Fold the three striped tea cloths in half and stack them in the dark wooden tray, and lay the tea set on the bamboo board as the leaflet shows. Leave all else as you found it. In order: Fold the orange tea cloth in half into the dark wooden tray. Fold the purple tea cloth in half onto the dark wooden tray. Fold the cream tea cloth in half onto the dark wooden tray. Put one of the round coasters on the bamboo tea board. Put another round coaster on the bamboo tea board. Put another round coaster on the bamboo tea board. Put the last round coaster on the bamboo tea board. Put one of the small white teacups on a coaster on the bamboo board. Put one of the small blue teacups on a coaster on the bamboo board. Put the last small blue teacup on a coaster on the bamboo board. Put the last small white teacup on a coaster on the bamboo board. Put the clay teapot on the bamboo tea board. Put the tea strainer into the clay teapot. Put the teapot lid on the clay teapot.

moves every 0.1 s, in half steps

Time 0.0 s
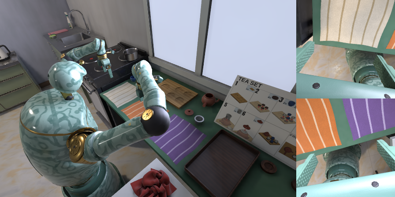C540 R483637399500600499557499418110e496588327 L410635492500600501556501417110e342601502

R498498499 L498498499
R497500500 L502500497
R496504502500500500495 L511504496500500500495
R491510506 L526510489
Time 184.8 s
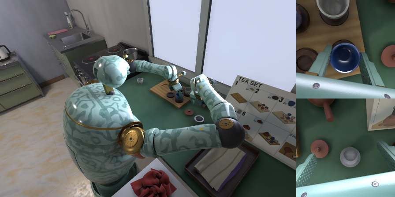C540 R561656408524594525573500432110e551601321 L537670456533594509525500403049e457619487

hold
L498500499
L498502499
L498504499
L500504500
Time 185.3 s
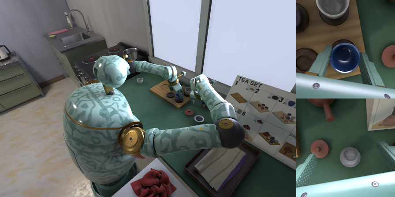C540 R561656408524594525573500432110e551601321 L537671456533594509525500403049e457620487

L500504500
L498504499
L498504499
L497504500
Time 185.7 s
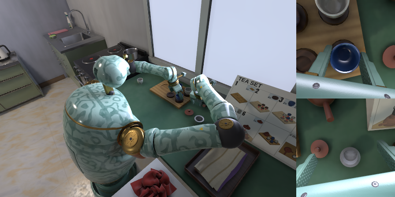C540 R561656408524594525573500432110e551601321 L537672456533594509525500403049e457621487

L499504502
L500506500
L498498499500500500500
hold
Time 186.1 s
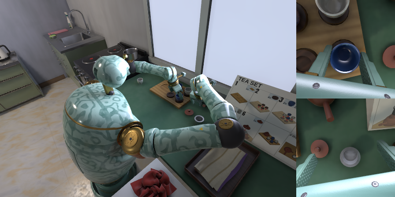C540 R561656408524594525573500432110e551601321 L537672456533594509525500403049e457621487

hold
hold
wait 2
L500498500500500500515
hold
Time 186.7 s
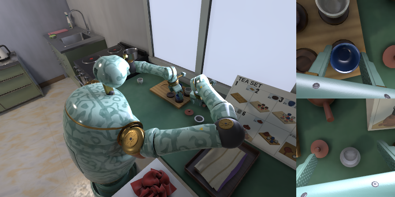C540 R561656408524594525573500432110e551601321 L537672456533594509525500403053e457621487

hold
hold
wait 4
L497490500
L496478499
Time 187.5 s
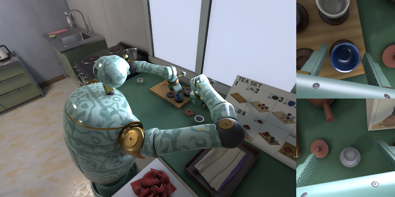C540 R561656408524594525573500432110e551601321 L537671456533594509525500403064e457620487

L493464497
L487454497501498498500
L471460510501492498500
L456472526500486500500
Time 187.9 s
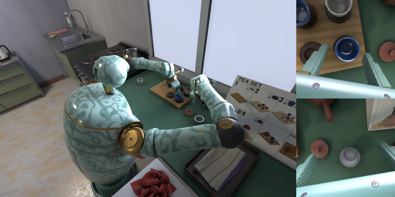C540 R561656408524594526573500432110e551601321 L533663457533594510529500404064e454615488

L437482549500482500500
L423486567499482502500
L418490573499482502500
L421496572499482502500
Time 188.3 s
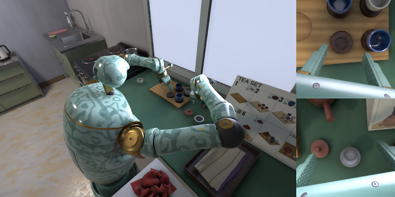C540 R561656408524594526573500432110e551601321 L517660470532594514541500409064e440612498

L426500569500482500500
L429500566502484501500
L429502566500484503500
L430502567499482502500
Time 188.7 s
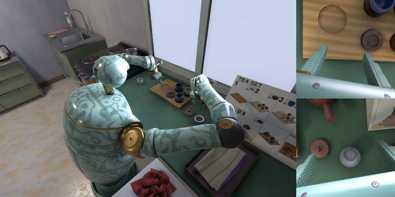C540 R561656408523594526573500432110e551601321 L502661484530594518552500414064e423612504

L432504568499482502500
L433504567502484501500
L433502567502484501500
L433502567500484500500
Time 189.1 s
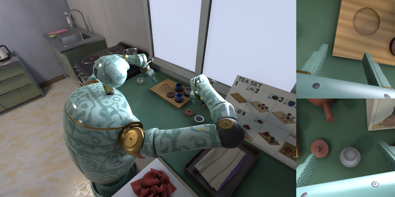C540 R561656408523594526573500432110e551601321 L488661499528594521562500421064e406614507

L435502568500484500500
L435504568500486500500
L435504568499488502500
L436506569500490503500
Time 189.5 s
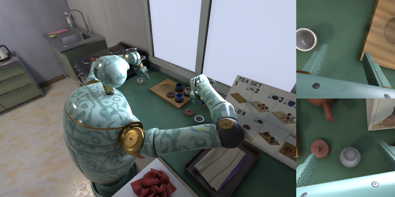C540 R561656408524594526573500432110e551601321 L474662513525594523569499428064e390617506

L438508568502490501500
L443510564501492498500
L452516554500494500500
L465520541
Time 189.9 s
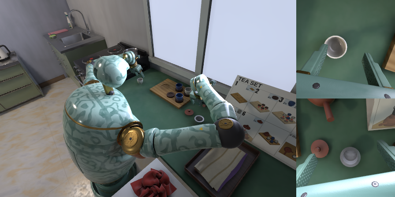C540 R561656408524594526573500432110e551601321 L463665526524594525573500431064e379620503

L478518524
L487514513
L492506507
L497502503
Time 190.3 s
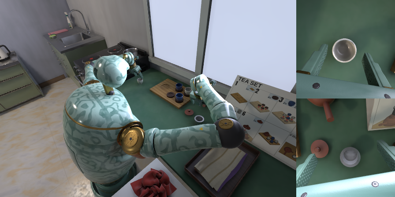C540 R561656408524594525573500432110e551601321 L460668528524594525573500431064e377622503

hold
hold
L500500497
L501504498
L500510500
